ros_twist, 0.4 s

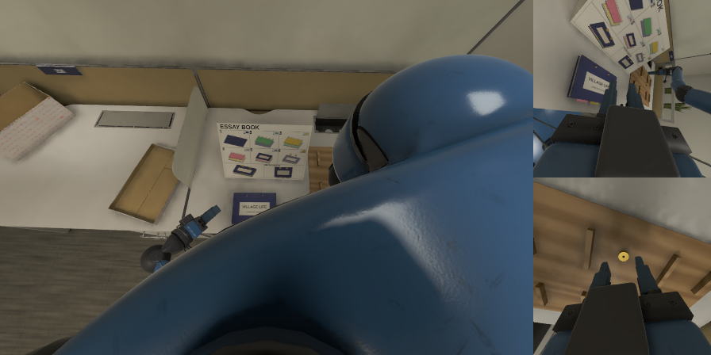R 221 -710 823, 2 0 -100, -15 -99 0, 46. L 312 43 982, 29 -85 -44, -35 -53 77, 21. Base. Head -34 66. Camera 79 -34 1635, 33 -22 -92, -56 -83 0

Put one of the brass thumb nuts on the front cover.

right_twist: {linear: {x: -0.012, y: -0.003, z: -0.018}, angular: {x: 0.00, y: 0.02, z: 0.01}}
right_gripper: {position: 0.046}
left_twist: {linear: {x: 0.000, y: 0.000, z: 0.000}, angular: {x: 0.00, y: 0.00, z: 0.00}}
left_gripper: {position: 0.021}
cmd_vel: {linear: {x: 0.000, y: 0.000}, angular: {z: 0.000}}
head: {pan: 0.00, tilt: 0.00}
